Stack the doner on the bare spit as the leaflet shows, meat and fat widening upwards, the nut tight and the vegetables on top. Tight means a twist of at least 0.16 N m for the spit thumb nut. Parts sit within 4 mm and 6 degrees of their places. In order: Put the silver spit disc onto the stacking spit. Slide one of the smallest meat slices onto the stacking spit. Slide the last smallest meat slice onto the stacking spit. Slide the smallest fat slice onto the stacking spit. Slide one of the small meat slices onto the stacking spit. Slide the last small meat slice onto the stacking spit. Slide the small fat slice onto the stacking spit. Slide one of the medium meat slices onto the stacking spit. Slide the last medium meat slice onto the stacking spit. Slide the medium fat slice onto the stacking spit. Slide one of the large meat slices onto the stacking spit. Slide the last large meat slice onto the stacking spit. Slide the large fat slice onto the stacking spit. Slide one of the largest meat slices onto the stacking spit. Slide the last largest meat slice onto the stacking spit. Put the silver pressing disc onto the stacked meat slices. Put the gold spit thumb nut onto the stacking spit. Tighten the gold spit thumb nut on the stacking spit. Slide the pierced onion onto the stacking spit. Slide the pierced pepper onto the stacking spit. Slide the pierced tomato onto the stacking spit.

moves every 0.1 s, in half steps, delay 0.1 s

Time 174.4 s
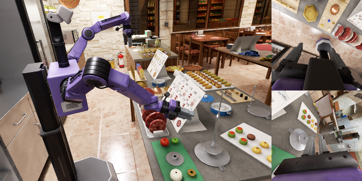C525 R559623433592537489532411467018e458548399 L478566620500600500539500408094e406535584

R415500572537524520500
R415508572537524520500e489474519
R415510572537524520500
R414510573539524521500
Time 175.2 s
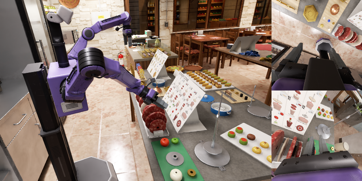C525 R531625456578562488535442427018e455543402 L478566620500600500539500408094e406535584

R413510578539524521500
R413510578539524521500
R412510577539524521500
R412510577539522521500
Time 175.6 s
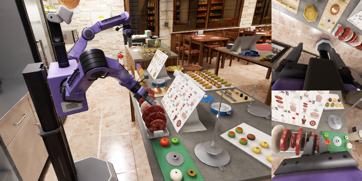C525 R516627469568573493530464411018e457544403 L478566620500600500539500408094e406535584

R413510578539522521500
R416512577537522520500
R432520572533520519500
R453532560528516516500
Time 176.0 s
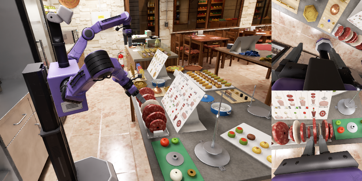C525 R502629482559581502520488403018e461546406 L478566620500600500539500408094e406535584

R486546542519510511500
R509554524512506507500
R521546513
R518532506
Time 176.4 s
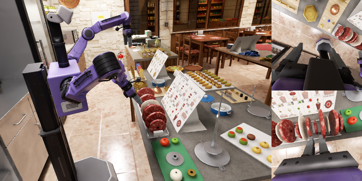C525 R499636489554584507514499401018e467549411 L478566620500600500539500408094e406535584

R510516503
hold
hold
hold
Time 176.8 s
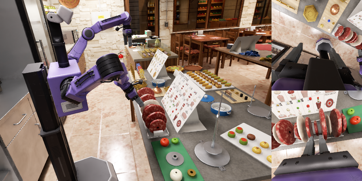C525 R501639489554584508514500401018e470551412 L478566620500600500539500408094e406535584

hold
R504506501
R512514504
R522532504
R531546505
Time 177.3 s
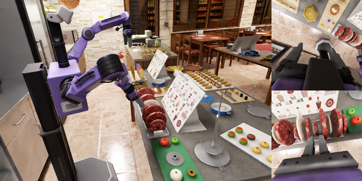C525 R502641490554584508514500401018e470551413 L478566620500600500539500408094e406535584

R539560504
R542564506
R541564505e529528531
R536558504
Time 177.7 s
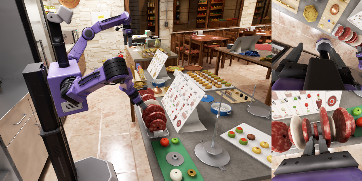C525 R509651491554584508514500401018e475556417 L478566620500600500539500408094e406535584

R529546504
R520534503
R513518502
hold
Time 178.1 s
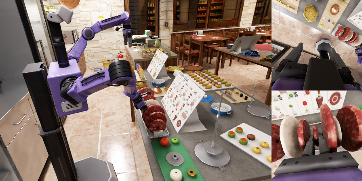C525 R514658491554584508514500401018e479560421 L478566620500600500539500408094e406535584

hold
R497500500500500500481
hold
R500500500
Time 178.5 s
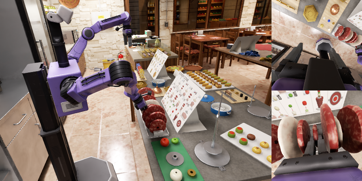C525 R514659491554584508514500401013e479560422 L478566620500600500539500408094e406535584

R500500500
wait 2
R500486500
R500468500
R502436501
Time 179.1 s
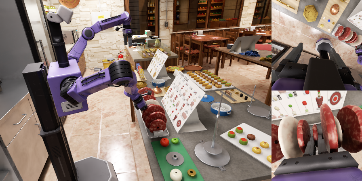C525 R514658491554584508514500401013e479560422 L478566620500600500539500408094e406535584

R503412500
R506386502
R507372500
R510364500498500499500
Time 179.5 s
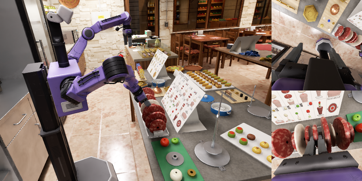C525 R515643491554584508514500401013e474555417 L478566620500600500539500408094e406535584

R514364498497498498500
R525378483486496495500
R536394467477494491500
R548420448467492488500
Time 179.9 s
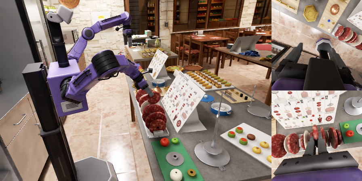C525 R518621490555583505516496401013e466547411 L478566620500600500539500408094e406535584

R554440440461490486500
R557452435456488485500
R558456434455488484500
R560454432456486482500
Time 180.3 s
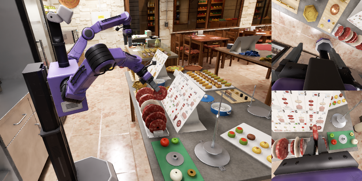C525 R528609479562577489522470407013e460540412 L478566620500600500539500408094e406535584

R558454434456488482500
R558454434456488482500
R558454434455488484500
R558454434455486484500
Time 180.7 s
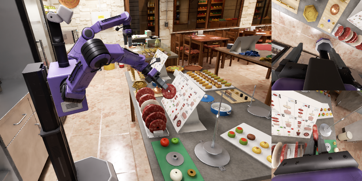C525 R537602469570568477524448418013e458537414 L478566620500600500539500408094e406535584

R557452435456486485500e478478516
R557452435457486484500
R556450437456488482500
R558450438456488482500
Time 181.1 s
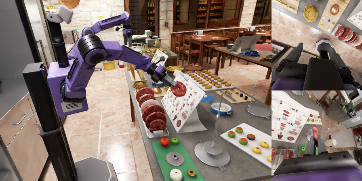C525 R548593456579552467524425439013e454533416 L478566620500600500539500408094e406535584

R558452438456488482500
R558452438457486484500
R558452438457486484500
R560452435457486484500
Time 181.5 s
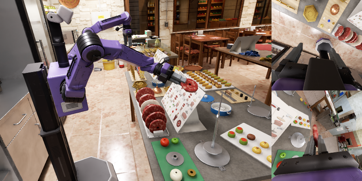C525 R557586447585537462521411459013e453532418 L478566620500600500539500408094e406535584

R564454430457488484500
R574464420459488485500
R581474410465490487500
R584486405473492490500
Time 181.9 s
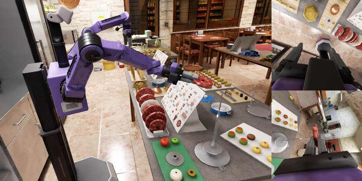C525 R568579435590520462514402484013e453532417 L478566620500600500539500408094e406535584

R579498409480494493500
R557516433488496493500
R535532459
R515534483497498498500
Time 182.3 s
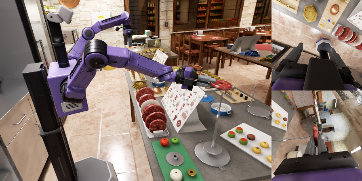C525 R581579421592511463510401495013e458538414 L478566620500600500538500408094e406535584

R504526495
hold
hold
R500502500
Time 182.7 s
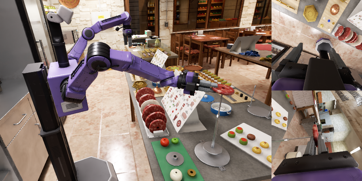C525 R582583420592510463510401496013e461540413 L478566620500600500539500408094e406535584

hold
hold
R500510500
R498524499
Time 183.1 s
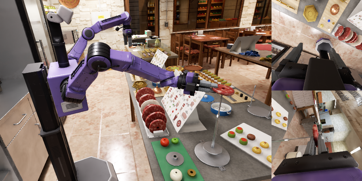C525 R582584420592511463510401496013e461540413 L478566620500600500539500408094e406535584

R498544499
R498562499
R501586498
R504602498
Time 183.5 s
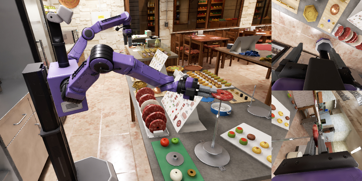C525 R582591419592511463510401496013e463542413 L478566620500600500539500408094e406535584

R504610498
R503606500
R500586500
R500564500
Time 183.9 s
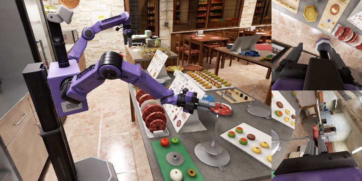C525 R583610419592510463510401496013e470550415 L478566620500600500539500408094e406535584

R500546500
R500550500
R501562498500494500500
R498582496500488500500
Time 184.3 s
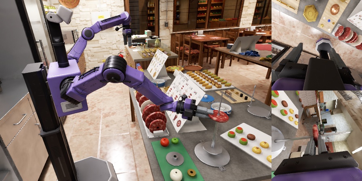C525 R582619420592510463510401496013e474555417 L477566620500600500539500408094e406535584

R498604493500476500500
R498620493500468500500
R497630490499462502500
R498628489500460500500
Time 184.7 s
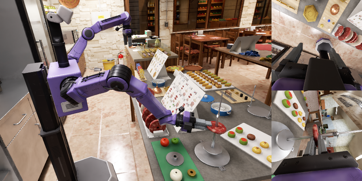C525 R582639419597510479510400498013e479567414 L478566620500600500539500408094e406535584

R499614492500464500500
R500596493500474500500
R501570496500484500500
R500550497499494502514
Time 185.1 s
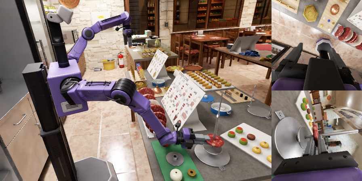C525 R582655417599510495510400500013e481578413 L478566620500600500539500408094e406535584

R500528500502498501506
hold
hold
hold
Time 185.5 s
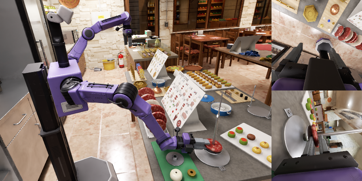C525 R582660417599510497510401499019e483583414 L478566620500600500539500408094e406535584

hold
hold
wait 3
R483496500
R467492501
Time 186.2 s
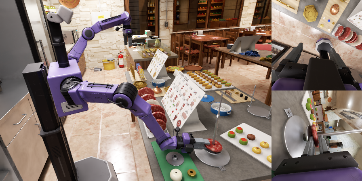C525 R582660417599510497510401499019e483583414 L478566620500600500539500408094e406535584

R454476506502502501500
R450456511503504502500
R456422520509506504500
R463394527514508508500
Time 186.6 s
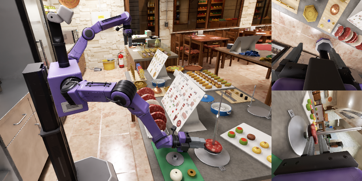C525 R575657418599511496511401498019e480578411 L478566620500600500539500408094e406535584

R471376533520508510500
R472370539522510511500
R465378548523512512500
R454390563525514516500e441400513
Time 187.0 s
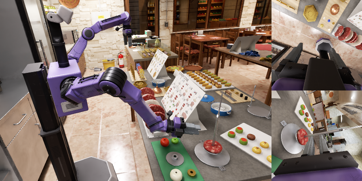C525 R569638423598517493516402488019e471561405 L478566620500600500539500408094e406535584

R441418583530516517500
R429446600533518519500
R423476612535520520500
R419496617535520520500
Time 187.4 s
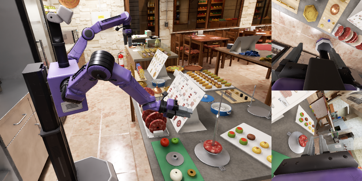C525 R560623435595528488523407470019e462546407 L478566620500600500539500408094e406535584

R420508620535518520500
R419512621533518519500
R419510621533518519500
R417512620535518520500
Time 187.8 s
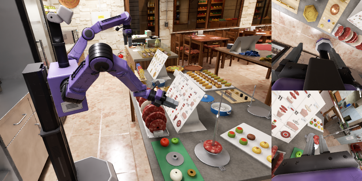C525 R546623455590542485529419449019e462541415 L478566620500600500538500408094e406535584

R416510622535518520500
R416512622535518520500
R417510623535518520500
R417512623535518520500
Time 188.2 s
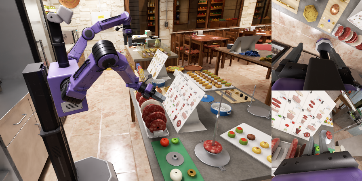C525 R530624478582556485531436430019e467540426 L478566620500600500539500408094e406535584

R416510625535518520500
R416512625536518522500
R416510625536518522500e521514570
R416510625536518522500
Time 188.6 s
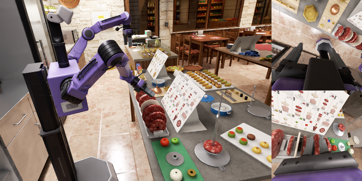C525 R518626496574566489529453417019e470542434 L478566620500600500539500408094e406535584

R415510626535516520500
R415510626535516520500
R415510626535516520500
R418510626535518520500
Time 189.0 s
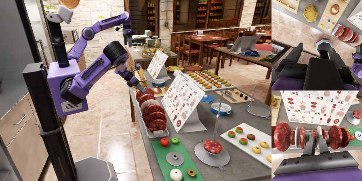C525 R503628517565576496524474407019e472545447 L478566620500600500539500408094e406535584

R429518617533516519500
R449530604530514517500
R481546573521510513500
R508554543
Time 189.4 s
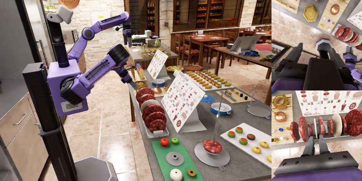C525 R491630537557582504516494402019e474551459 L478566620500600500539500408094e406535584

R520548520
R517534507504500501500
R510516503
hold
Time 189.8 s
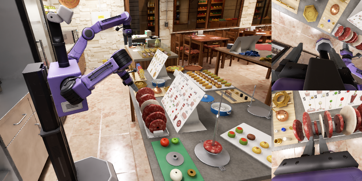C525 R493638543554584507514499401019e476557464 L478566620500600500539500408094e406535584

R500502500
hold
hold
hold
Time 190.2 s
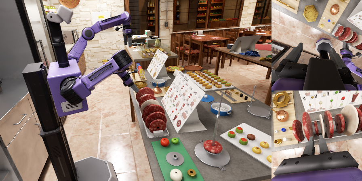C525 R493639543554584508514500401019e477558463 L478566620500600500539500408094e406535584

hold
R504506501
R512514501
R523532502
R532546504
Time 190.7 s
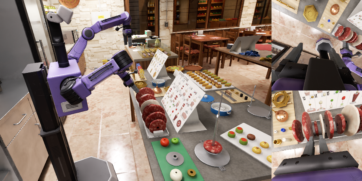C525 R495641543554584508514500401019e478559464 L478566620500600500539500408094e406535584

R539560504
R542564506
R541564505500498500500
R536558504
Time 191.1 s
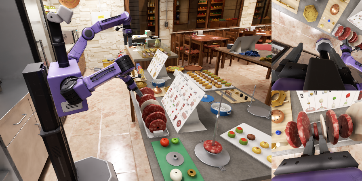C525 R502652544554584507514500401019e480567466 L478566620500600500539500408094e406535584

R529546504
R520534503
R512518501
R506508499
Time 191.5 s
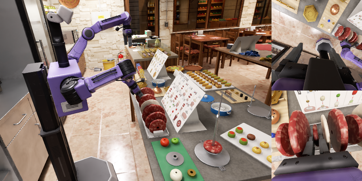C525 R506658545554584508514500401019e481571467 L478566620500600500539500408094e406535584

hold
R500500500500500500480
hold
hold
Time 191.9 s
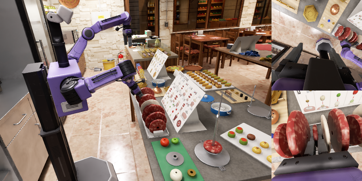C525 R507659545554584508514500401013e481572467 L478566620500600500539500408094e406535584

hold
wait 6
R500486500
R500466500
R503434500
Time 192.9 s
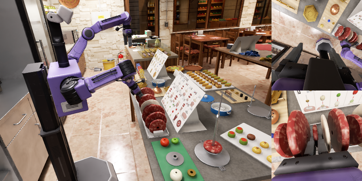C525 R506658545554584508515500401013e481572467 L478566620500600500539500408094e406535584

R506408499
R507382500e482434477
R507368500
R511360498
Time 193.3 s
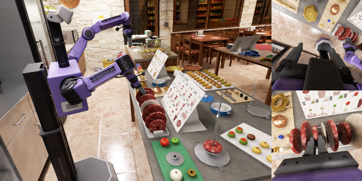C525 R507642545554584508515500401013e480564464 L478566620500600500539500408094e406535584

R514362491496500499500
R530380462486496495500
R546400430475494489500
R562426399465490487500
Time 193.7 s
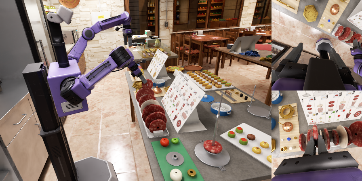C525 R511620541555583505516496401013e475553459 L478566620500600500538500408094e406535584

R569442382459490485500
R569454375456488485500
R571456373455488484500
R571456373455488484500
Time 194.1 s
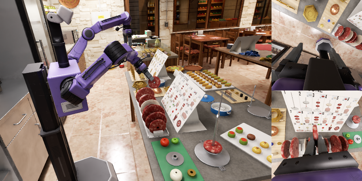C525 R522610522562578491521472406013e472545449 L478566620500600500538500408094e406535584

R572456374455488484500
R572456374456488482500
R572454374456488482500
R572452374456488482500
